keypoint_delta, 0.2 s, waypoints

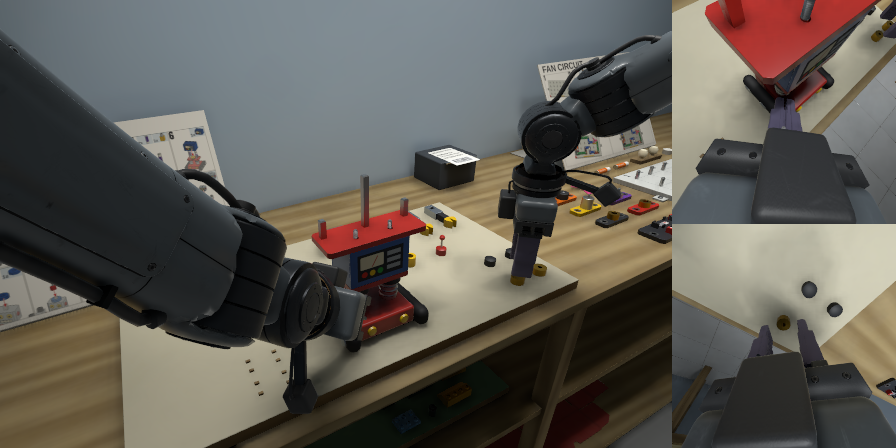R 279 369 541, 0 100 0, 32 0 95, 38. L -1 352 412, 30 67 68, 91 0 -40, 3. Base. Camera 430, -2 47 88, 100 4 0

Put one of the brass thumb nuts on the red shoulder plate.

R500525500500500500500500500 L500500500503500498495500502 B500500500
